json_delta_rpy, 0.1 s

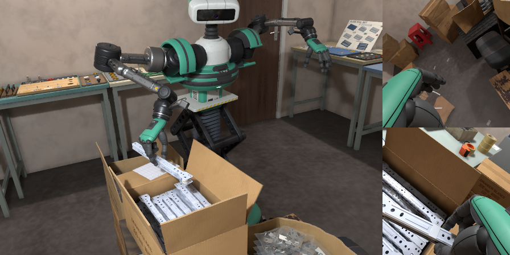R 395 -525 972, 21 3 -98, 15 -99 0, 10, tips 16 29 124, 15 63 125, 7 45 63, -10 43 56, -22 42 51. L 323 397 1109, -1 0 -100, -98 17 1, 96, tips 15 12 123, 21 -106 124, 4 -106 125, -13 -107 122, -28 -104 102. Base. Camera 1216 -946 1483, -76 51 -40, 58 81 -5

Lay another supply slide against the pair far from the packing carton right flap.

{"right": {"grip": 0.00}}
